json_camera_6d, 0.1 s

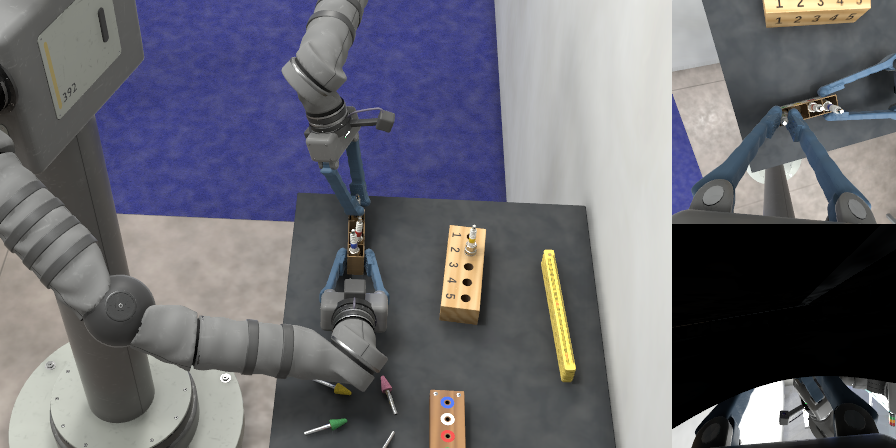R 32 59 1770, 3 -53 85, -100 -3 2, 26. L 34 -33 1799, 27 78 57, -42 63 -66, 8. Camera 1393, 0 -66 -75
{"right": {"position": [0.032, 0.059, 1.770], "rotation": [-0.016, 0.849, 0.529, -0.999, -0.030, 0.018], "gripper": 0.026}, "left": {"position": [0.034, -0.033, 1.799], "rotation": [0.867, 0.064, -0.494, -0.420, 0.626, -0.657], "gripper": 0.008}}

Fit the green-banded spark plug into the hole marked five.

{"right": {"position": [0.032, 0.060, 1.769], "rotation": [-0.017, 0.850, 0.526, -0.999, -0.032, 0.019], "gripper": 0.022}, "left": {"position": [0.034, -0.052, 1.776], "rotation": [0.867, 0.063, -0.495, -0.420, 0.626, -0.656], "gripper": 0.000}}
